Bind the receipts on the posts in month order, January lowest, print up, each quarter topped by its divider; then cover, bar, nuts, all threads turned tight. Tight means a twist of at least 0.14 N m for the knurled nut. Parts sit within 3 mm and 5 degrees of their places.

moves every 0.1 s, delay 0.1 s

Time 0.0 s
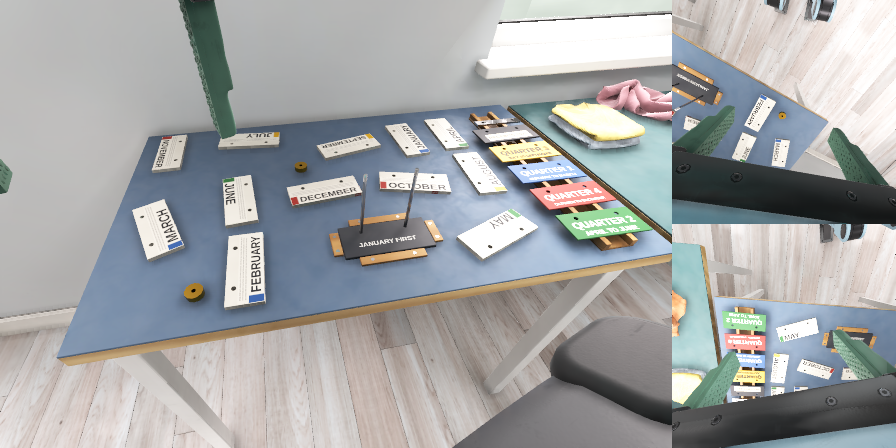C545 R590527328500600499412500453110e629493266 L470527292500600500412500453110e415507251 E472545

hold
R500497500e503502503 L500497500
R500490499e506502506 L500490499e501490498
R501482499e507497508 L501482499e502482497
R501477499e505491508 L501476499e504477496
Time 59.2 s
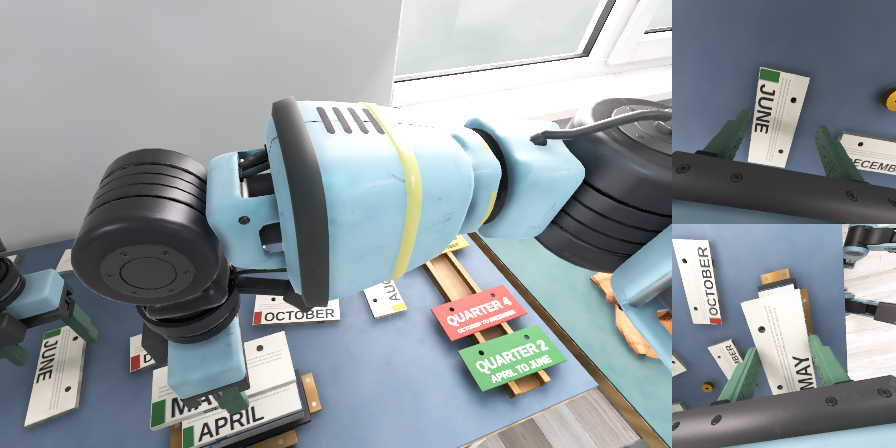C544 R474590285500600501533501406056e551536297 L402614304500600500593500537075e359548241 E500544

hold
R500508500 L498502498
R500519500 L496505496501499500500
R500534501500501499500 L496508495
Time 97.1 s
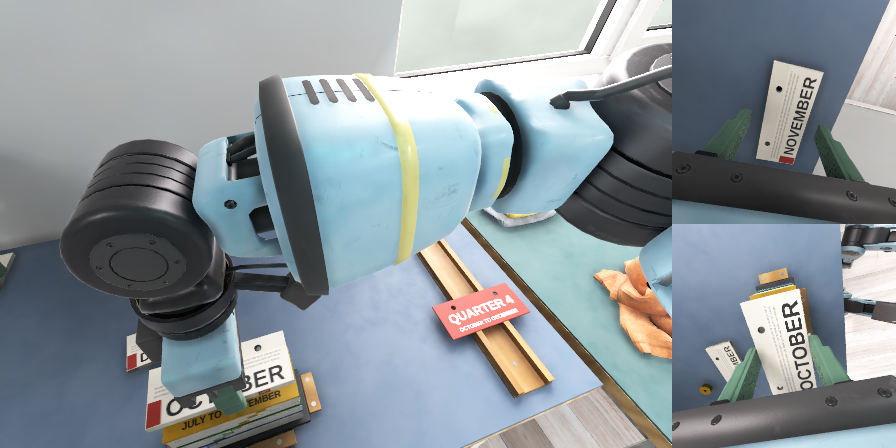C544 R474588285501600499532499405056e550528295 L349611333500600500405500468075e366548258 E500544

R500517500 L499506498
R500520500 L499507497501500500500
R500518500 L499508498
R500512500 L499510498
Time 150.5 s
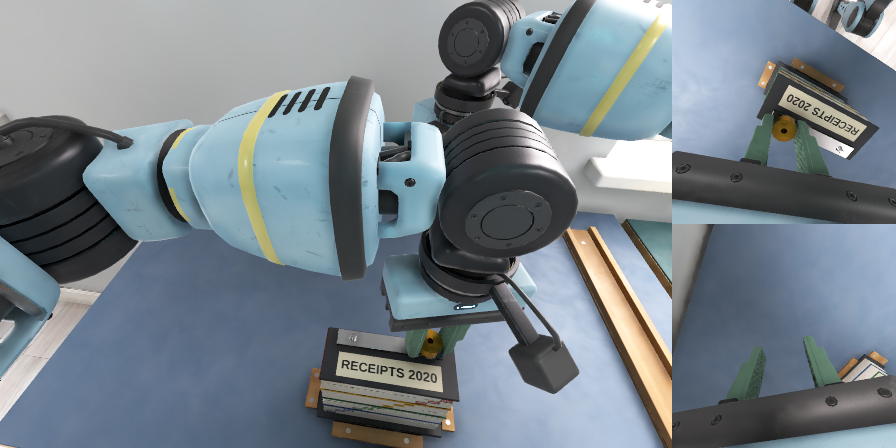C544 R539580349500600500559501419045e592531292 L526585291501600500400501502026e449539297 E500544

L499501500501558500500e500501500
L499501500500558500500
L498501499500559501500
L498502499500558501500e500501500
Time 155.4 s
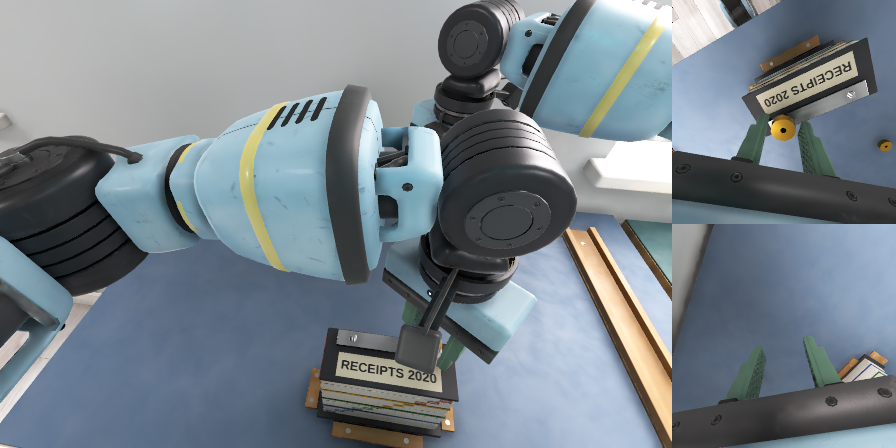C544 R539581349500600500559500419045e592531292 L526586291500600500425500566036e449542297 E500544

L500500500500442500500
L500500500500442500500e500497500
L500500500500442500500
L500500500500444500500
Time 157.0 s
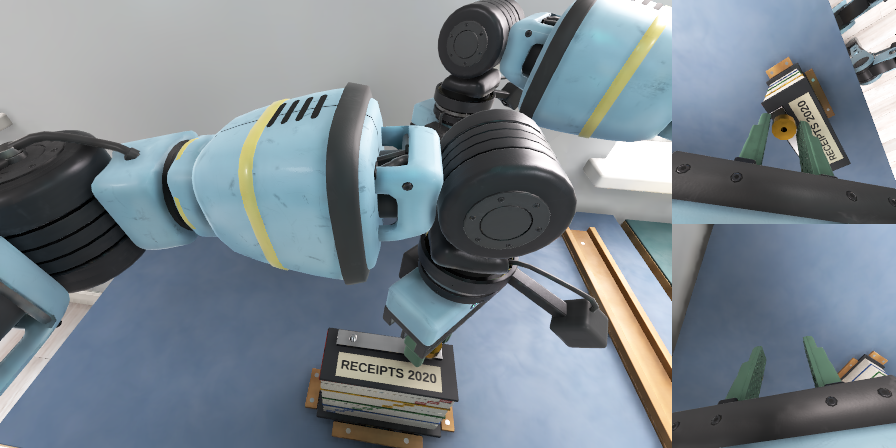C544 R539581349500600500559501419045e592531292 L526586291501600500414501448027e449542297 E500544

L500500499500558500500
L500500499500559500492
L499500499500558500500
L499500499500558500500e500499500
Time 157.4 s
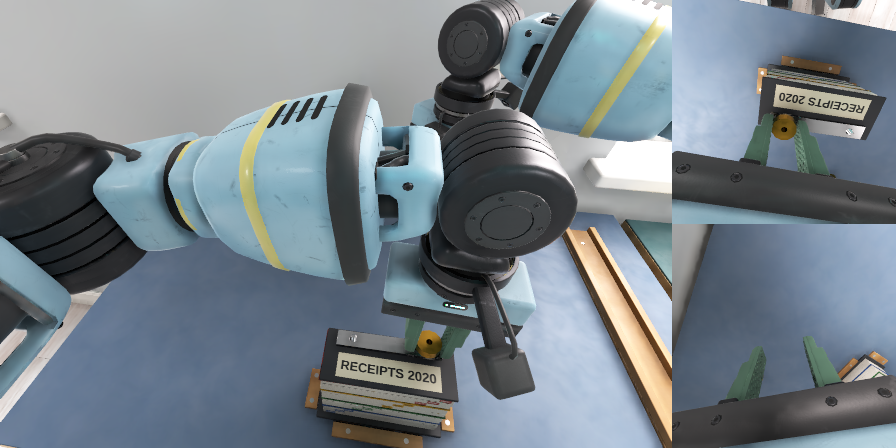C544 R539581349500600500559500419045e592531292 L526585291501600500406500533026e449542297 E500544

L499500500500559500500
L499500500500558500500
L499500500501558500500
L499500500501558500500e500498500
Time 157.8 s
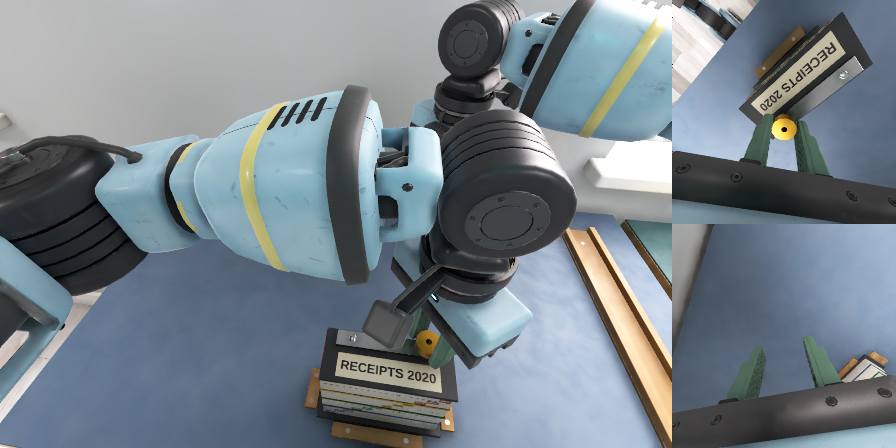C544 R539581349500600500559501419045e592531292 L526586291501600500466500594026e449543297 E500544

L499500500500558501500
L499500500500558501500
L499500501501559500500
L499500501501558500500e500498500
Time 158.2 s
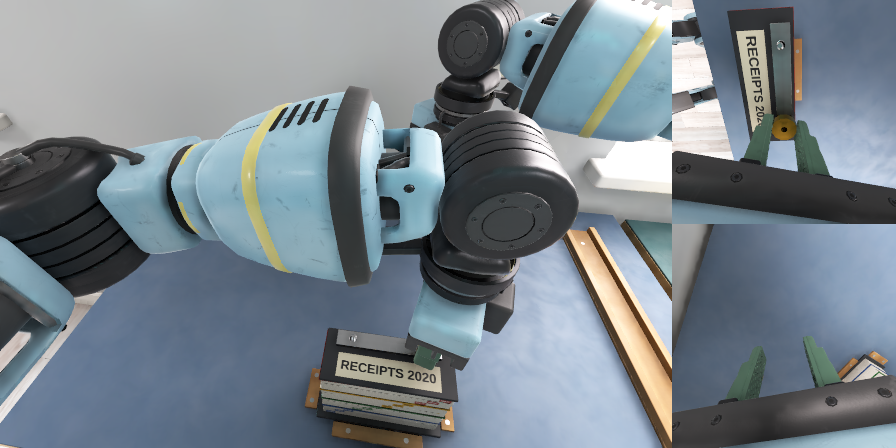C544 R539581349500600500559501419045e592531292 L526586291500600500552500585026e449543297 E500544

L499500501500558500500
L499500501500558500500
L499500501501559500500
L499500501501558500500e500498500
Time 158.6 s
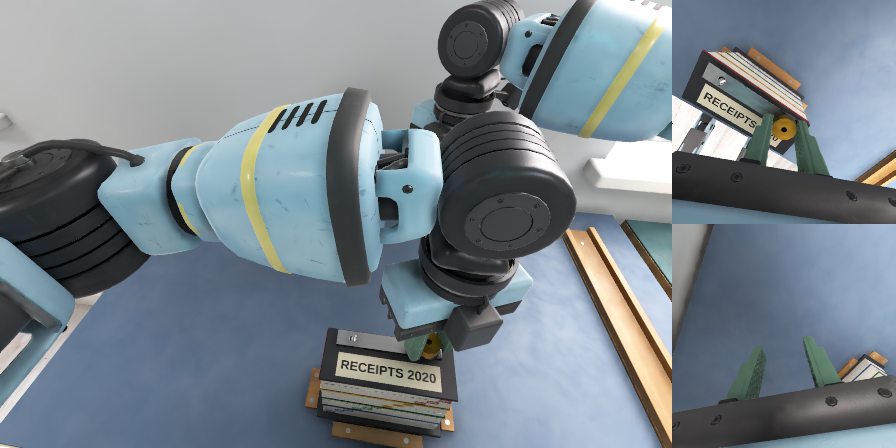C544 R539581349500600500559501419045e592531292 L526586291500600500599500513026e449544297 E500544

L500500501500558500500
L500500501500557500500
L500500501500557500500
L500500501500551500500e500498500
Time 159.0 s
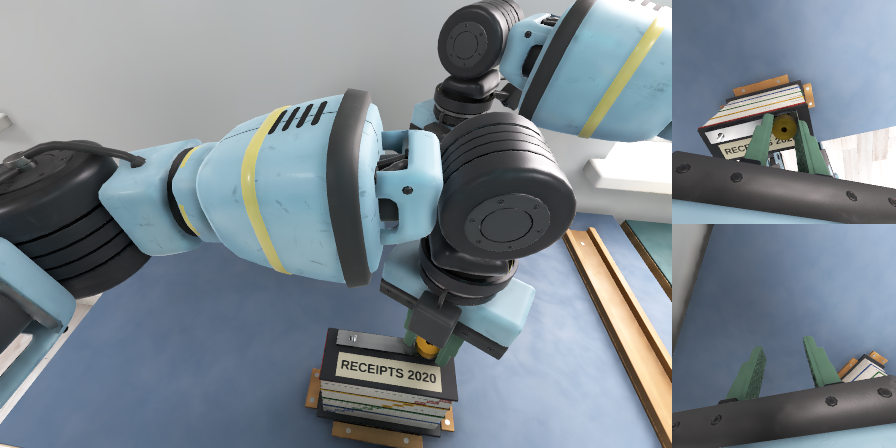C544 R539581349500600500559501419045e592531292 L526586291500600500573500432026e450544297 E500544

L500500501500540500500
L500500500500523500500
hold
hold
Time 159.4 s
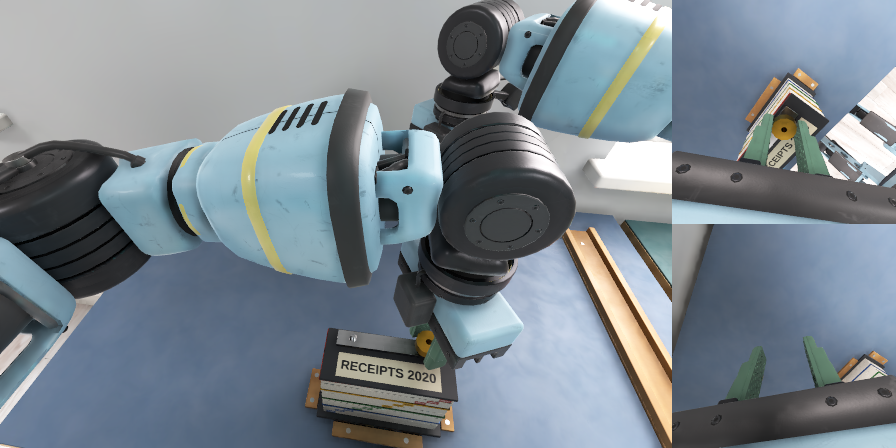C544 R539581349500600500559501419045e592531292 L526586291500600500523500403026e449544297 E500544

hold
L500500500500484500510
L500500500500466500500
L500500500500454500500e500498500
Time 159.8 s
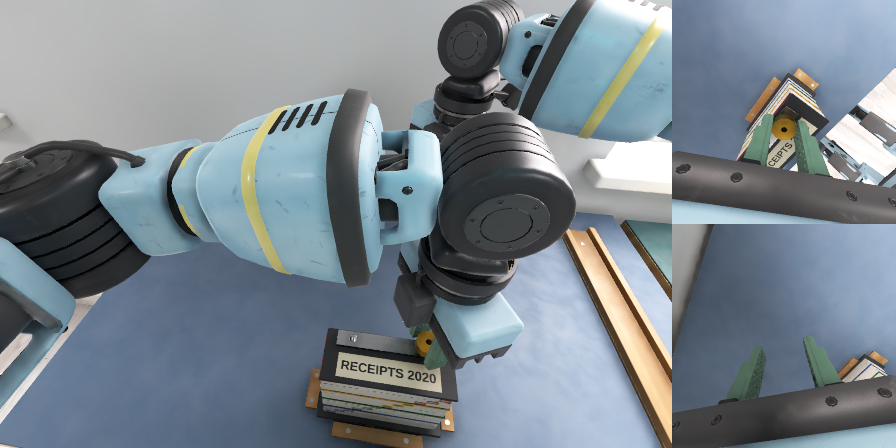C544 R539581349500600500559501419045e592531292 L526586291500600500531500405027e449544297 E500544

L500500500500446500500
L500500500500442500500
L500501500500442500500
L500500500500442500500e500497500
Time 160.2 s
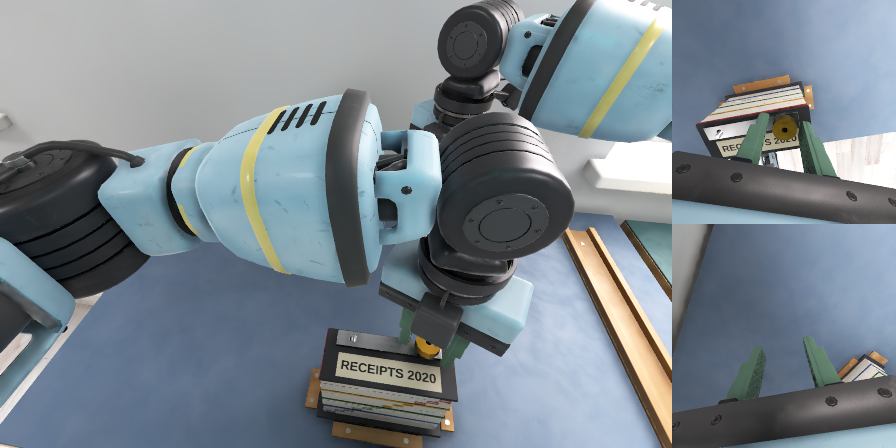C544 R539581349500600500559501419045e592531292 L526586291500600500589500455036e449544297 E500544

L500500500500442500500
L500500500500442500500
L500500500500442500500
L500500500500442500500e501497500
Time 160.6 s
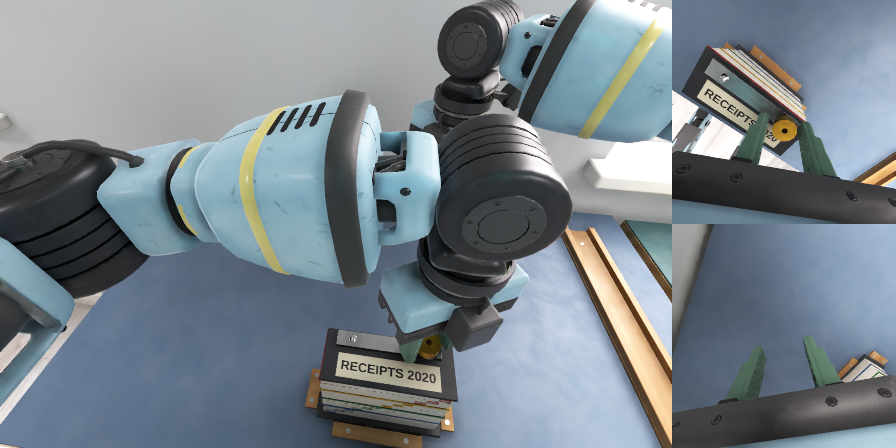C544 R539581349500600500559501419045e592531292 L526586291501600500591499541036e449544297 E500544

L500500500500442500500
L500500500500442500500
L500500500500442500500
L500500500499441500500e500498500
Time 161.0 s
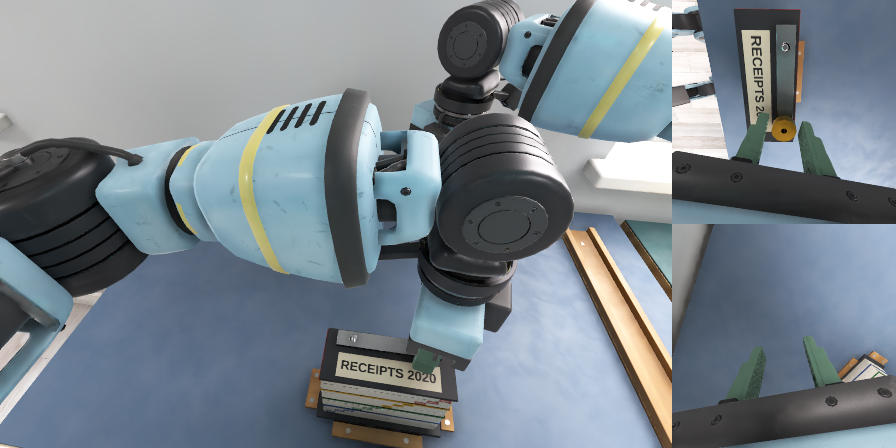C544 R539581349500600500559501419045e592531292 L526586291500600501526499596036e449543297 E500544

L500500500499442500500
L499500500500442500500
L500500500500441500500e500498500
L500500500500441500500
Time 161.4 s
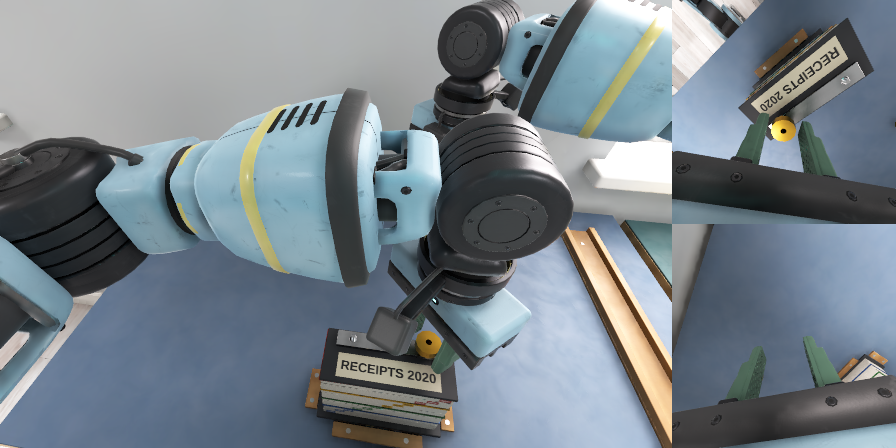C544 R539581349500600500559501419045e592531292 L526586291500600500442500581036e449543297 E500544

L500500501500442500500
L500500500500442500500
L500500500500442500500e500497500
L500500500500442500500
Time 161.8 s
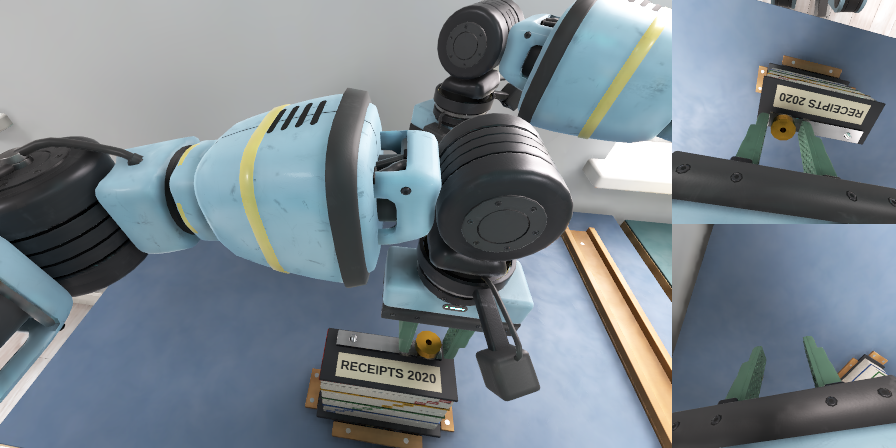C544 R539581349500600500559501419045e592531292 L526586291500600501400500505036e449543297 E500544

L499499500500443500500
L500500500500450500500
L500500500500460500500e500498500
L500500500500477499500
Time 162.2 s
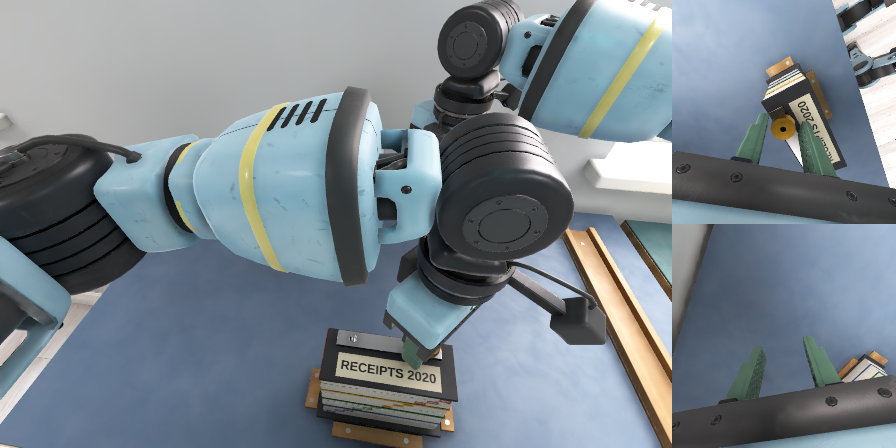C544 R539581349500600500559500419045e592531292 L526586291500600500429500430036e449543297 E500544

L500500500500492499500
L500500500
hold
L500500500500503500484
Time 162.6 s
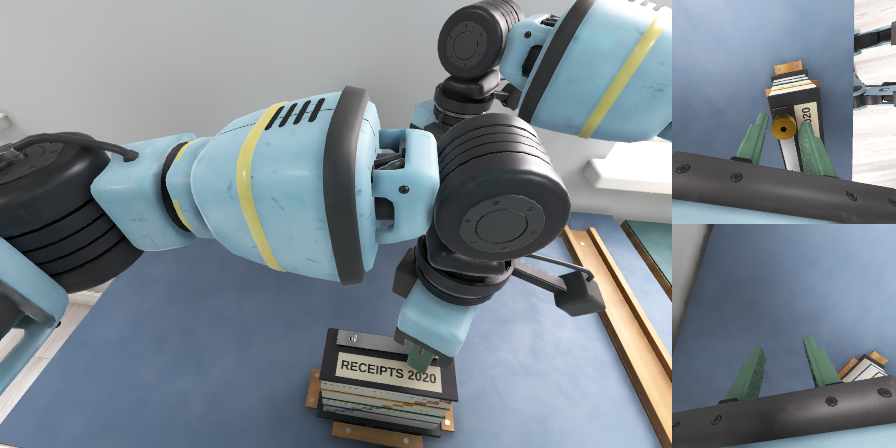C544 R539581349500600500559501419045e592531292 L526586291501600500445501416036e449542297 E500544

L500500500500517500500
L500500500500533500500
L500500500500546501500
L500500500500554500500e502498500
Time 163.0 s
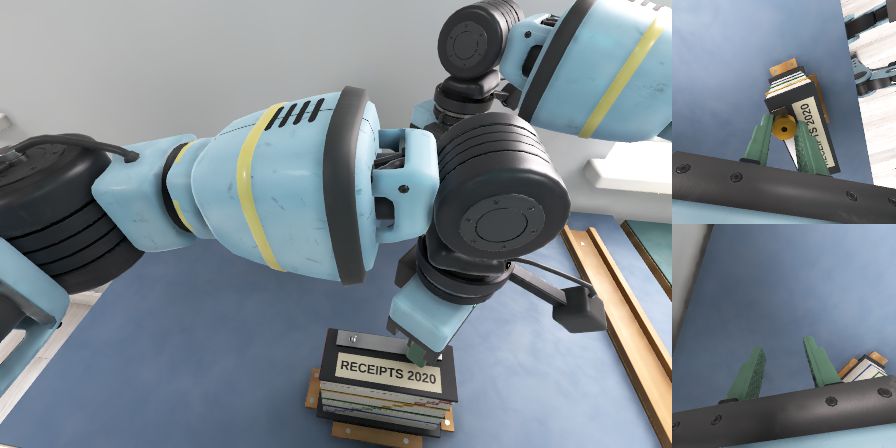C544 R539581349500600500559501419045e592531292 L526586291501600500425501433026e449543297 E500544

L499500500500558500492
L499500499501558500500
L499500499500558500500
L499500500500559500500e500499500
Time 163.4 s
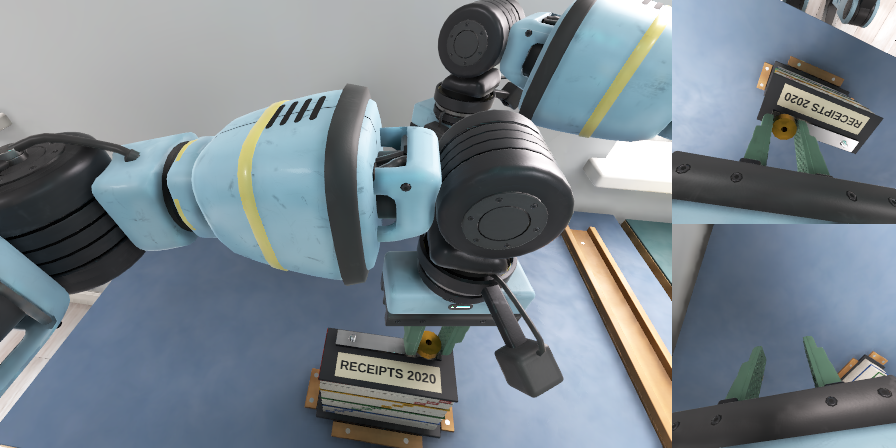C544 R539581349500600500559501419045e592531292 L526586291501600501401501512026e449542297 E500544

L499500500500558500500
L498500500500558501500
L498500500501558501500
L498500500500558500500e500499500
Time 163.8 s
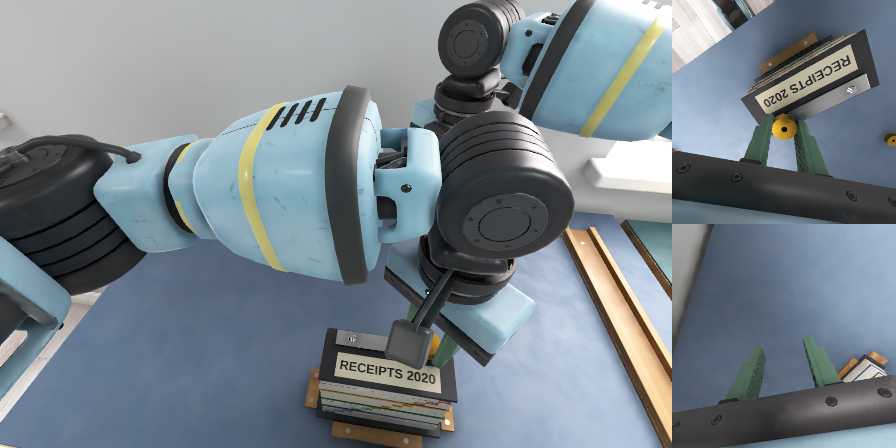C544 R539581349500600500559501419045e592531292 L526586291501600500447500585026e449543297 E500544

L498500501500558500500
L498500501501558500500
L498500501501558501500
L498500501501558501500e500498500
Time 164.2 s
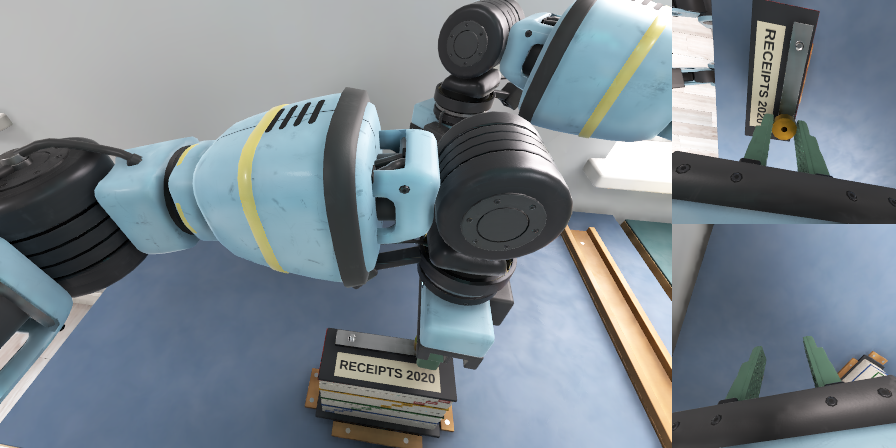C544 R539581349500600500559501419045e592531292 L526586291501600500533500595026e449543297 E500544

L498500501501558500500
L499500501501558500500
L499500502501558500500
L499500502500558500500e500498500
